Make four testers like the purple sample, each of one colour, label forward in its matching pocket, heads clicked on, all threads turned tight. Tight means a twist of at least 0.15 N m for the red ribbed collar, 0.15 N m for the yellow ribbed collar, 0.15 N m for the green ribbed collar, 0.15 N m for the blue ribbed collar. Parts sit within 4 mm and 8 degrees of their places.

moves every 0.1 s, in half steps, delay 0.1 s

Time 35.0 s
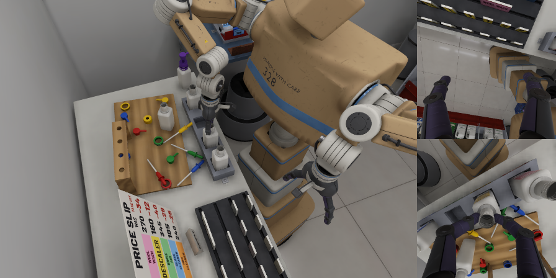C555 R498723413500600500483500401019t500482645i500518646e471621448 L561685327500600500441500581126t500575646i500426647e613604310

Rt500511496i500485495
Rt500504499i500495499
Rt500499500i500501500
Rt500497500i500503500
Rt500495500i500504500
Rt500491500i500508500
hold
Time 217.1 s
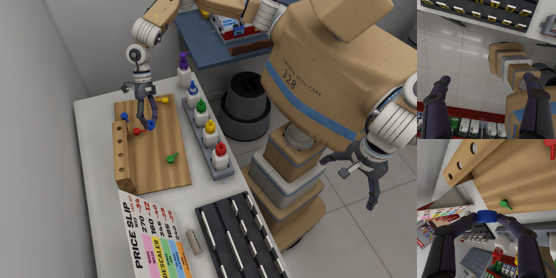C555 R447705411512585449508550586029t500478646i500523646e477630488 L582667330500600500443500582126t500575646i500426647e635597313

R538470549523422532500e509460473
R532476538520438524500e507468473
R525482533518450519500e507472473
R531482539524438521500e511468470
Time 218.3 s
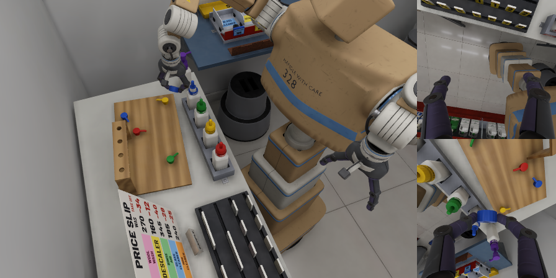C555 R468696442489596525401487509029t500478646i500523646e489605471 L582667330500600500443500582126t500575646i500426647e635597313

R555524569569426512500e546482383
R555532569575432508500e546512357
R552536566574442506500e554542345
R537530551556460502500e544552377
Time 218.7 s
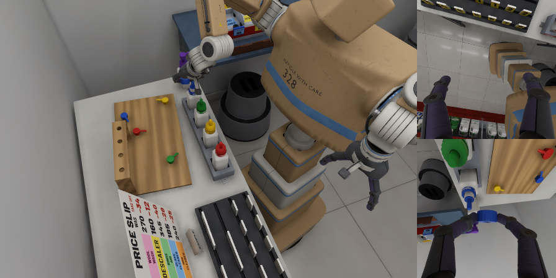C555 R477702455465576555410488458029t500478646i500523646e499606443 L582667329500600500443500582126t500575646i500426647e635597313

R523520534537478501500
R512510518518490499500
R503502508504498500500
hold
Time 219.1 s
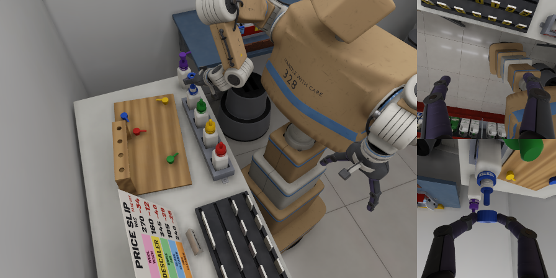C555 R481705461454561565418500443029t500478646i500523646e503613433 L582667329500600500443500582126t500575646i500426647e635597313

hold
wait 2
R501500503
hold
R500500504
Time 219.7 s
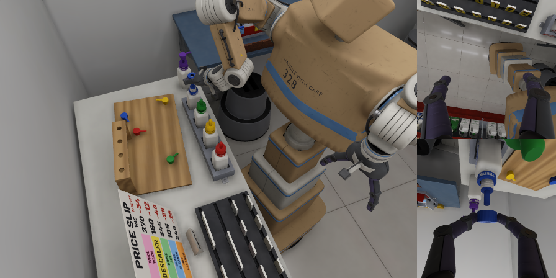C555 R481705461455561565418499443029t500478646i500523646e502613433 L582667329500600500443500582126t500575646i500426647e635597313

hold
hold
hold
R501512503501500503500
R504526502505500504500
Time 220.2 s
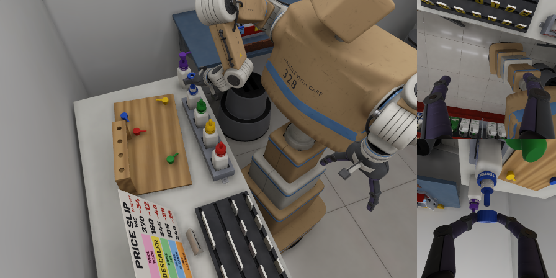C555 R481706461454561565418499443029t500478646i500523646e502614432 L582667329500600500443500582126t500575646i500426647e635597313

R504538502
R501544503
R500540504
R501530503
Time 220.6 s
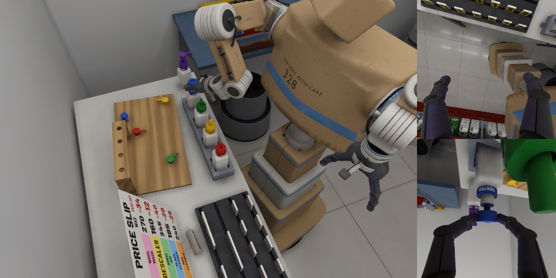C555 R481715461454559566418499443029t500478646i500523646e501624427 L582667329500600500443500582126t500575646i500426647e635597313

R501514503
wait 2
Rt500512496i500482494
Rt500504499i500494499
Rt500499500i500501500
Rt500497500i500503500
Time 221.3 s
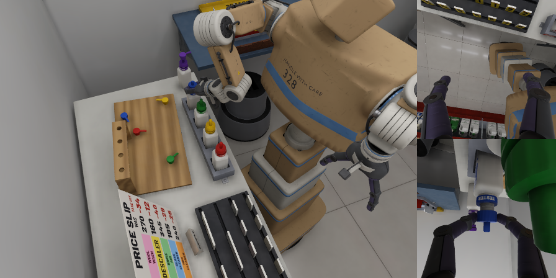C555 R481717461454559566418499443031t500477646i500525647e501626427 L582667329500600500443500582126t500575646i500426647e635597313

Rt500495500i500505500
Rt500490500i500508500
Rt500492500i500506500
Rt500495500
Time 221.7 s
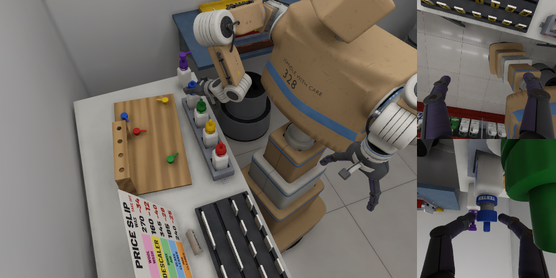C555 R481717461454559566418499443048t500467646i500532647e501626427 L582667329500600500443500582126t500575646i500426647e635597313

Rt500499500i500501500
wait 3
R501498503501492487500
R500498504503480473500
R499496506503470462500
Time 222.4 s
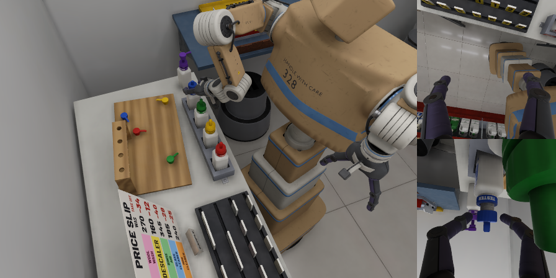C555 R481717461455561565420504440048t500467646i500532647e499623429 L582667329500600500443500582126t500575646i500426647e635597313

R502498505502476470500
hold
hold
hold
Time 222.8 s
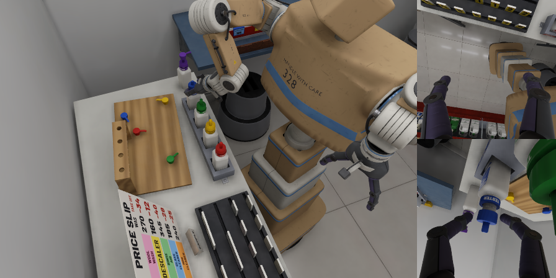C555 R481717461457568560431517430048t500467646i500532647e498620433 L582667329500600500443500582126t500575646i500426647e635597313

R500496504482516505500e492480525
R498496506463532510500
R497494507450538505500e447462608
R497494507445538496500e429472655
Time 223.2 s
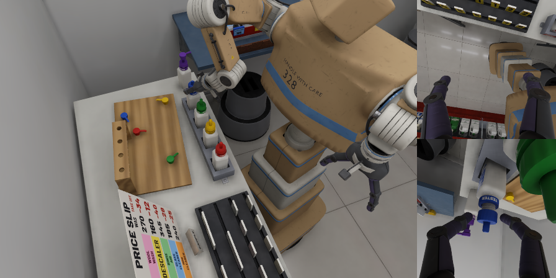C555 R481717461462576553420503440048t500467646i500532647e492614445 L582667329500600500443500582126t500575646i500426647e635597313

R496496509442546493500e440488681
R494496508440558492500e454510702
R497494507444562489500e476532697
R497496507449564487500e495552679
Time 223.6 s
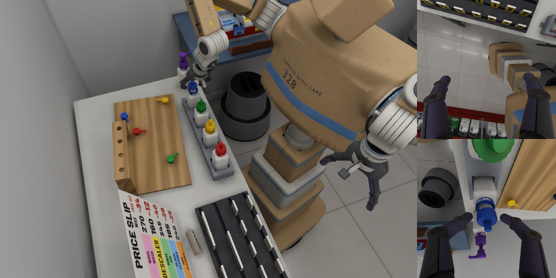C555 R480717462482595526404489475048t500467646i500532647e482615486 L582667330500600500443500582126t500575646i500426647e635597313

R497496507457562484500e511558646
R498498506466554483500t500505500i500495500e518556610
R501498503480534487500
Rt500505500i500495500
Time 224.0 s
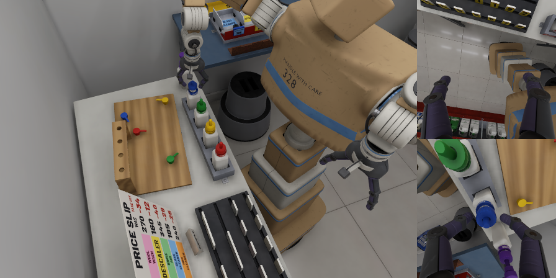C555 R480717462499600501402499519044t500469646i500530647e485626511 L582667330500600500443500582126t500575646i500426647e635597313

Rt500505500i500495500
Rt500505500i500495500
Rt500505500i500495500
Rt500501500i500498500
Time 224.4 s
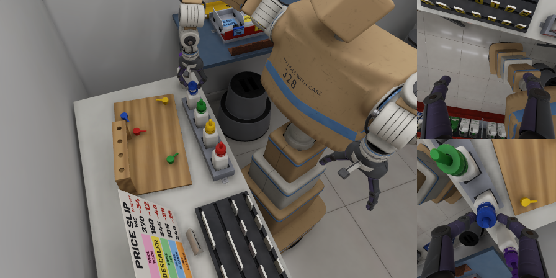C555 R480717462501600500402501521033t500475646i500525647e485626511 L582667330500600500443500582126t500575646i500426647e635597313

Rt500506498i500491497
Rt500511496i500482494
Rt500516494i500476491
hold
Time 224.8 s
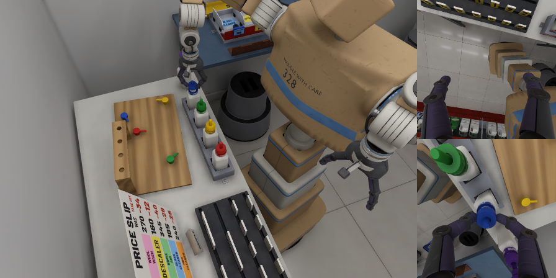C555 R480717462501600500402501521030t500477646i500523646e485626511 L582667330500600500443500582126t500575646i500426647e635597313

Rt500516495
hold
Rt500515495
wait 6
R503494499
hold
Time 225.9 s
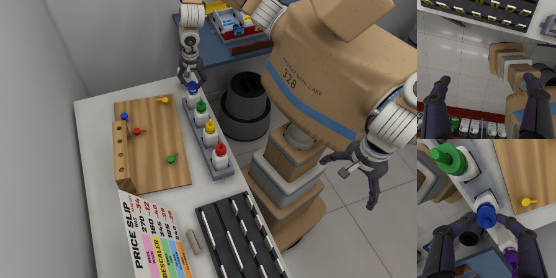C555 R480716462501600500402501521029t500477646i500523646e485626511 L582667330500600500443500582126t500575646i500426647e635597313

hold
hold
R502498501500548500500
R503500499500598500500
R504500502500620500500
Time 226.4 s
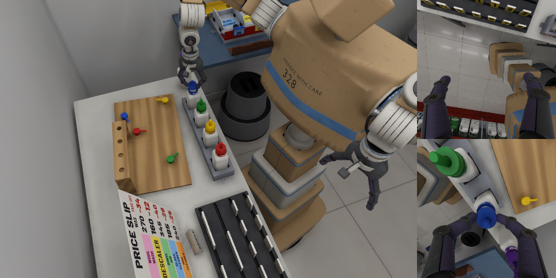C555 R480716462501600500410501543029t500477646i500523646e485627511 L582667330500600500443500582126t500575646i500426647e635597313

R504498502500620500500e500502496
R504498502500620500500
R503498499502620501500
R503498499502622501500e496498494
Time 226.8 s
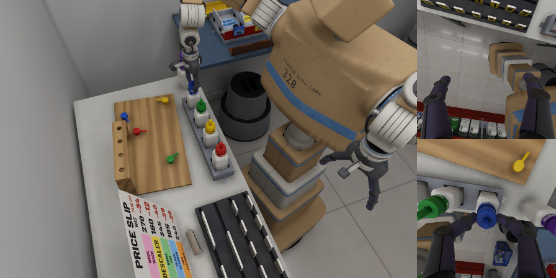C555 R480717462500600500477500597029t500477646i500523646e485628511 L582667330500600500443500582126t500575646i500426647e635597313

R503498499500618500500
R502498501499620502500
R502498501500620500500e500498500
R503498499500622500500
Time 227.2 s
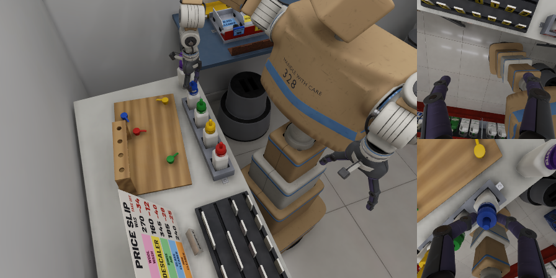C555 R480717462500600500561500579029t500477646i500523646e485628511 L582667330500600500443500582126t500575646i500426647e635597313

R503496499500618500500
R504498502500620500500
R502498501500622500500e499498497
R502498501500620500500
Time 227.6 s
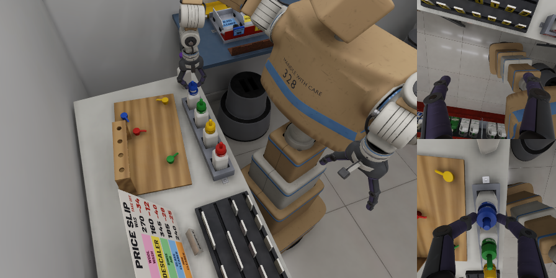C555 R480717462500600500600500504029t500477646i500523646e485628511 L582667330500600500443500582126t500575646i500426647e635597313

R503498499500620500500
R504498500500622500500
R504498502500622500500e500498496
R502498501500618500500
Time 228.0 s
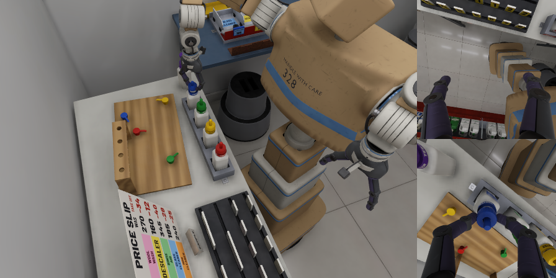C555 R480717462500600500566500425029t500477646i500523646e484629511 L582667330500600500443500582126t500575646i500426647e635597313

R502498501500620500500
R502498501500618500500
R503498499500620500500e499498497
R503498499500622500500
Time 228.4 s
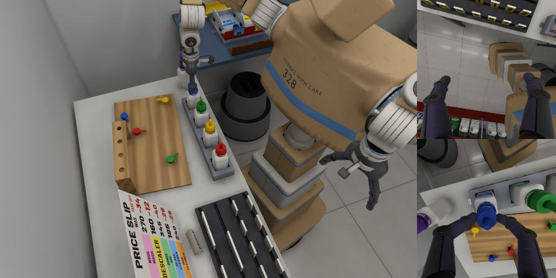C555 R480717462500600500472500404029t500477646i500523646e484629511 L582667330500600500443500582126t500575646i500426647e635597313

R502498501500618500500
R502498501500618500500e499500502
R502498501499610502500t500511496i500482494
R503498499499566502500t500504499i500494499
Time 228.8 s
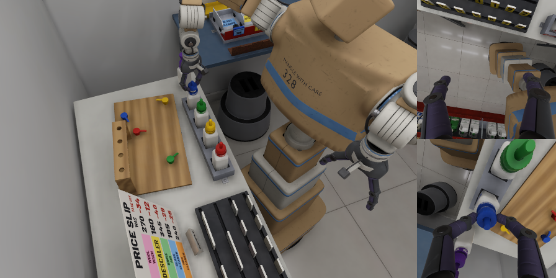C555 R480718462501600500414501449029t500477646i500523646e484629511 L582667330500600500443500582126t500575646i500426647e635597313

R504496500500510500500t500499500i500501500
R502496501500450500500t500497500i500503500
R502498501500408500500t500495500i500505500e500494500
R502498501500392500500t500493500i500506500
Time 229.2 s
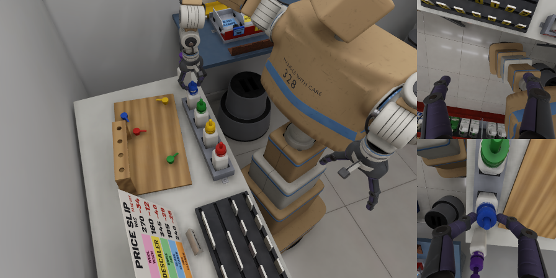C555 R480718462500600500417500444035t500474646i500526647e484629511 L582667330500600500443500582126t500575646i500426647e635597313

R502496501500386500500t500495500i500505500
R502496501500384500500i500502500
R504498502500386500500e500496496
R504498502500388500500
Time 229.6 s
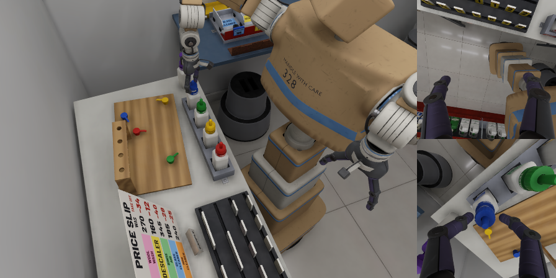C555 R480718462500600500496500400045t500469646i500530647e484629511 L582667330500600500443500582126t500575646i500426647e635597313

R503496499500386500500
R503498499500386500500e499496497
R502498501500388500500
R502496501500386500500
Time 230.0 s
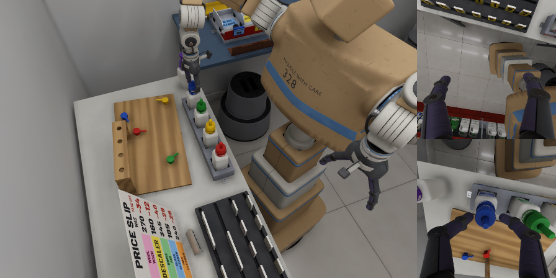C555 R480718462500600500565500424045t500469646i500530647e484628511 L582667330500600500443500582126t500575646i500426647e635597313

R502498501500386500500e499496497
R502498501500384500500
R502498501500386500500
R504498500499388502500
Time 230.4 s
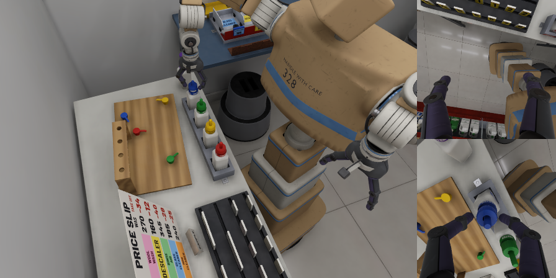C555 R480718462500600500600500497045t500469646i500530647e484628511 L582667330500600500443500582126t500575646i500426647e635597313

R504496500499384502500e501494498
R502496501500388500500
R502496501500388500500
R502498501500386500500e501496498
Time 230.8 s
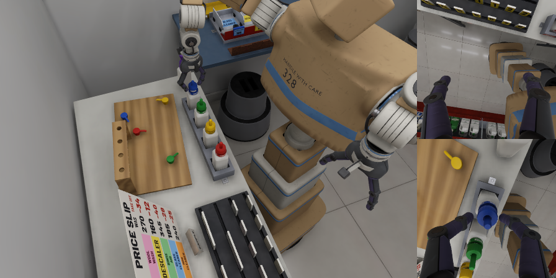C555 R480717462500600500568500573045t500469646i500530647e484628511 L582667330500600500443500582126t500575646i500426647e635597313

R502498501500388500500
R502496501500386500500
R504496500500388500500
R504498502500388500500e499496497
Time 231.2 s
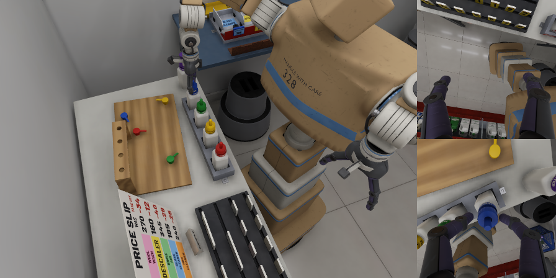C555 R480717462500600500491500600045t500469646i500530647e484628511 L582667330500600500443500582126t500575646i500426647e635597313

R502498501500388500500
R502498501500386500500
R502498501500386500500t500505500i500495500e500496500
R502496501498388499500
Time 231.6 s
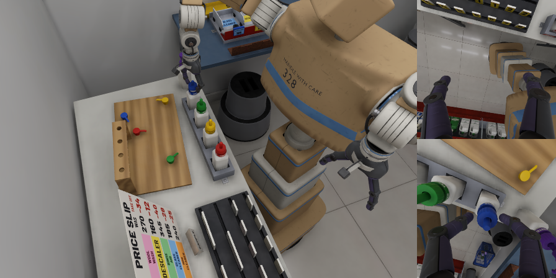C555 R480718462500600500420500561045t500469646i500530647e484627511 L582667330500600500443500582126t500575646i500426647e635597313

R503496499498392499500t500505500i500495500
R504498502500434500500t500505500i500495500
R502498501500474500500t500505500i500495500
Rt500505500i500498500
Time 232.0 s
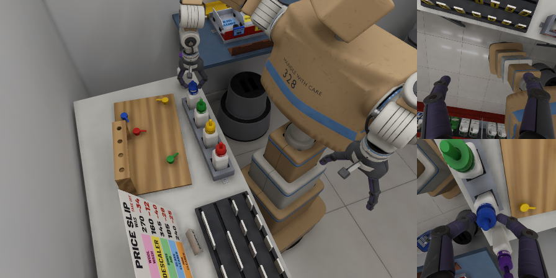C555 R480718462500600500400500504033t500475646i500525647e485627511 L582667330500600500443500582126t500575646i500426647e635597313

Rt500503499i500494498
R504498502499508502500t500508497i500485495
R502498501499548502500t500514495i500477491e502492496
R502498501500590500500t500515495i500477492
